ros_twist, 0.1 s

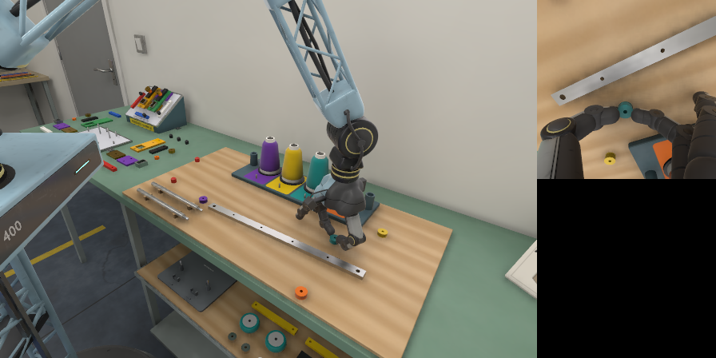R 721 166 31, 1 3 -100, -45 89 2, 16, tips 0 -22 158, 30 111 167, 0 17 160, -30 111 167. Base. Camera 531 -416 526, 3 87 -49, 100 -3 2

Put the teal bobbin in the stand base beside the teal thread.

twist: {linear: {x: -0.050, y: 0.195, z: 0.051}, angular: {x: -0.03, y: 0.02, z: 0.55}}
gripper: {position: 0.001}
thumb: {thumb_x: 0.000, thumb_y: 0.000, thumb_z: 0.000}
index: {index_x: 0.000, index_y: 0.000, index_z: 0.000}
middle: {middle_x: 0.000, middle_y: 0.000, middle_z: 0.000}
ring: {ring_x: 0.000, ring_y: 0.000, ring_z: 0.000}
cmd_vel: {linear: {x: 0.000, y: 0.000}, angular: {z: 0.00}}
